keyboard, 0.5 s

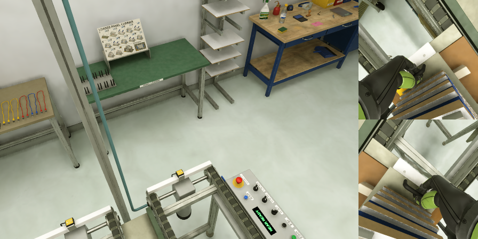R 412 1436 57, 34 69 -64, -32 72 61, 0, tips 17 46 122, 22 53 126, 7 46 122, -12 48 122, -27 60 110. L 551 1434 -280, -31 69 65, -30 -72 62, 0, tips 16 -48 122, 21 -55 126, 5 -48 123, -13 -51 123, -28 -62 110. Base. Camera 2442, -1 73 68, 100 1 0

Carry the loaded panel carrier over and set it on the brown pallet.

R> d1 f7 s2 thumb -4 -35 23 index 4 27 14 middle 2 8 4 ring -1 7 3 little 0 6 1 L> f8 w2 thumb -5 37 25 index 2 -25 13 middle 0 -9 5 ring -2 -10 4 little -1 -6 2
